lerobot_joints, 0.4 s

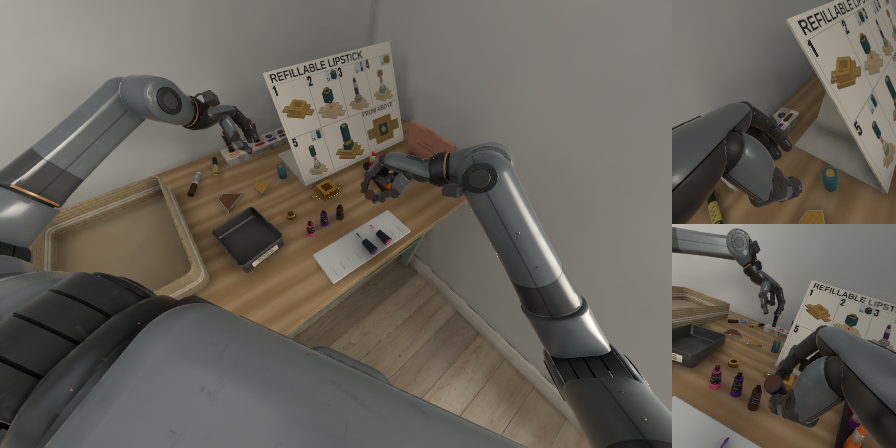R joints 35 27 -30 116 75 -67 2, 484 83 119, -22 47 -85, 43 83 35, 7, tips 17 30 123, 25 61 125, 6 45 64, -14 42 57. L joints -16 76 25 99 -97 56 -151, 529 442 132, 20 -36 -91, -92 -40 -4, 33, tips 16 -22 124, 26 -71 124, 6 -71 124, -13 -41 67. Torso joints 547. Base. Head 22 54. Camera 118 27 492, 55 22 -81, 37 -93 0
{"right_j1.pos": 34.8, "right_j2.pos": 27.1, "right_j3.pos": -29.8, "right_j4.pos": 116.0, "right_j5.pos": 75.3, "right_j6.pos": -66.6, "right_j7.pos": 2.3, "right_grip.pos": 7, "right_thumb_x.pos": 17.0, "right_thumb_y.pos": 29.9, "right_thumb_z.pos": 123.1, "right_index_x.pos": 24.7, "right_index_y.pos": 60.9, "right_index_z.pos": 124.9, "right_middle_x.pos": 5.6, "right_middle_y.pos": 44.9, "right_middle_z.pos": 63.8, "right_ring_x.pos": -13.5, "right_ring_y.pos": 42.4, "right_ring_z.pos": 56.6, "left_j1.pos": -15.7, "left_j2.pos": 76.5, "left_j3.pos": 24.8, "left_j4.pos": 98.9, "left_j5.pos": -96.6, "left_j6.pos": 55.8, "left_j7.pos": -151.3, "left_grip.pos": 34, "left_thumb_x.pos": 16.4, "left_thumb_y.pos": -22.1, "left_thumb_z.pos": 123.9, "left_index_x.pos": 25.8, "left_index_y.pos": -71.3, "left_index_z.pos": 124.2, "left_middle_x.pos": 5.6, "left_middle_y.pos": -71.4, "left_middle_z.pos": 124.5, "left_ring_x.pos": -13.1, "left_ring_y.pos": -40.7, "left_ring_z.pos": 66.5, "t1.pos": 546.5, "forward.pos": 0.0, "left.pos": 0.0, "turn_left.pos": 0.0, "pan.pos": 21.6, "tilt.pos": 54.0}

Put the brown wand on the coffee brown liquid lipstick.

{"right_j1.pos": 34.0, "right_j2.pos": 22.7, "right_j3.pos": -33.7, "right_j4.pos": 117.0, "right_j5.pos": 60.8, "right_j6.pos": -66.5, "right_j7.pos": 33.4, "right_grip.pos": 0, "right_thumb_x.pos": 20.0, "right_thumb_y.pos": 42.8, "right_thumb_z.pos": 119.7, "right_index_x.pos": 23.7, "right_index_y.pos": 46.7, "right_index_z.pos": 119.8, "right_middle_x.pos": 5.6, "right_middle_y.pos": 44.9, "right_middle_z.pos": 64.2, "right_ring_x.pos": -13.5, "right_ring_y.pos": 42.5, "right_ring_z.pos": 56.5, "left_j1.pos": -6.3, "left_j2.pos": 74.3, "left_j3.pos": 14.1, "left_j4.pos": 103.0, "left_j5.pos": -85.3, "left_j6.pos": 59.0, "left_j7.pos": -168.4, "left_grip.pos": 34, "left_thumb_x.pos": 16.5, "left_thumb_y.pos": -22.1, "left_thumb_z.pos": 123.9, "left_index_x.pos": 26.0, "left_index_y.pos": -70.6, "left_index_z.pos": 124.2, "left_middle_x.pos": 5.6, "left_middle_y.pos": -71.0, "left_middle_z.pos": 124.5, "left_ring_x.pos": -13.4, "left_ring_y.pos": -40.8, "left_ring_z.pos": 65.9, "t1.pos": 546.5, "forward.pos": 0.1, "left.pos": 0.0, "turn_left.pos": 0.0, "pan.pos": 21.7, "tilt.pos": 54.0}
